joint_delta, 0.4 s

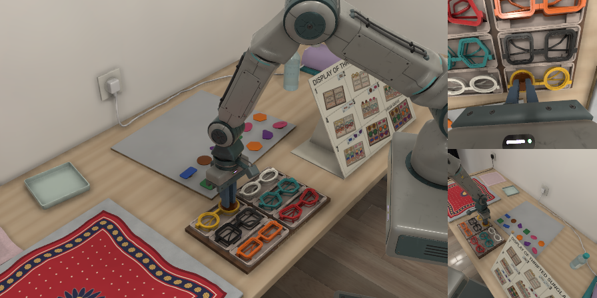R joints -13 53 -10 105 20 25 16, 551 43 824, -1 0 -100, 47 89 0, 13. Torso joints 600. Base. Camera 284 1004 1719, 22 -78 -59, -97 -26 -2

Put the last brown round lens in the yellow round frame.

R548490486446478564471540
